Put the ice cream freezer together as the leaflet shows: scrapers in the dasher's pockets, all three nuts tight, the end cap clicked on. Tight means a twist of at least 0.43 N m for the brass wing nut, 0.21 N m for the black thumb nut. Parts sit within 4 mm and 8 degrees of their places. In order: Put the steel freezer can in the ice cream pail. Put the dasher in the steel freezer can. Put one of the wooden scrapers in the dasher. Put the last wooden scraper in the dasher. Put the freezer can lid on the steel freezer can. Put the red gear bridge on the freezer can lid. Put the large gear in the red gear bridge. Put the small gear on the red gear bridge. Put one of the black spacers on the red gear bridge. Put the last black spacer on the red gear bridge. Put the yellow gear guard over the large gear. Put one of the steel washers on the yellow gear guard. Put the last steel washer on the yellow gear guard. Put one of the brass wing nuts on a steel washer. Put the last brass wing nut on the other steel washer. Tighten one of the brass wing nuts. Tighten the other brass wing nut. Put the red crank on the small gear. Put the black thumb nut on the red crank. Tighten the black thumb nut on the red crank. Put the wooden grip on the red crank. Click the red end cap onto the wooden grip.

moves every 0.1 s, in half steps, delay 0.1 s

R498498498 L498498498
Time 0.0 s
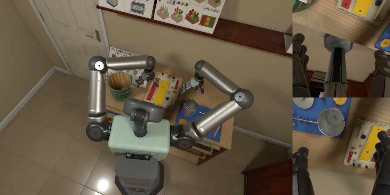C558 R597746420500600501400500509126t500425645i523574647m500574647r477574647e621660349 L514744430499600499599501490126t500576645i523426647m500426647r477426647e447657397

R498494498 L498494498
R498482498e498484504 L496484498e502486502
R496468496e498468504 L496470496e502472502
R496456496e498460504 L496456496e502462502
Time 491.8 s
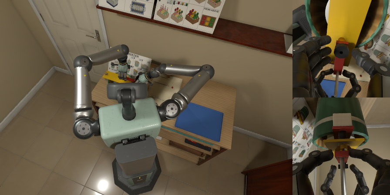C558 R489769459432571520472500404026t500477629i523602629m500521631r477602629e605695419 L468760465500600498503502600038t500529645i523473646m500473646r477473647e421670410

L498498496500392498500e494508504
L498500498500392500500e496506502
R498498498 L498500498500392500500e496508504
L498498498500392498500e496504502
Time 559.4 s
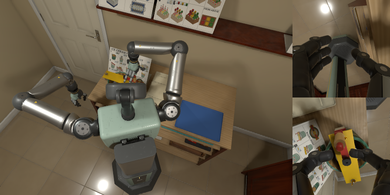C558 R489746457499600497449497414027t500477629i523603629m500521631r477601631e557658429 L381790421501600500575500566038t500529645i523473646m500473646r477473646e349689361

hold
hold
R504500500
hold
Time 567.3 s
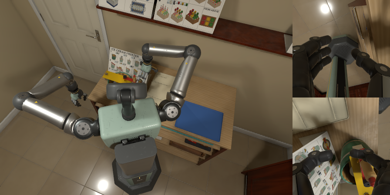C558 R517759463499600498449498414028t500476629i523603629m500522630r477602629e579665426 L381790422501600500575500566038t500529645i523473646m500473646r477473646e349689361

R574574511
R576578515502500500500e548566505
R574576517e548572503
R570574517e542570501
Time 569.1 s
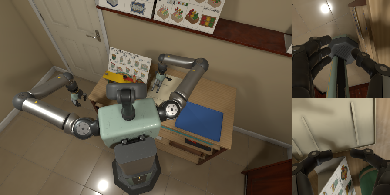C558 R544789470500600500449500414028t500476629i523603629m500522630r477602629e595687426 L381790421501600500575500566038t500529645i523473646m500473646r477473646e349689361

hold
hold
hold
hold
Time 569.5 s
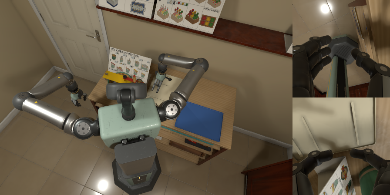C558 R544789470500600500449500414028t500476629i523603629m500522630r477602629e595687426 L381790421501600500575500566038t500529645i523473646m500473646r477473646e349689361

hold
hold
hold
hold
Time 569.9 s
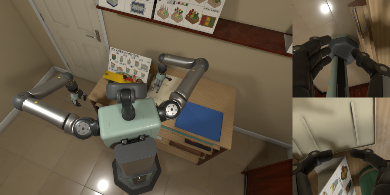C558 R544789470500600500449500414028t500476629i523603629m500522630r477602629e595687426 L381790421501600500575500566038t500529645i523473646m500473646r477473646e349689361

done
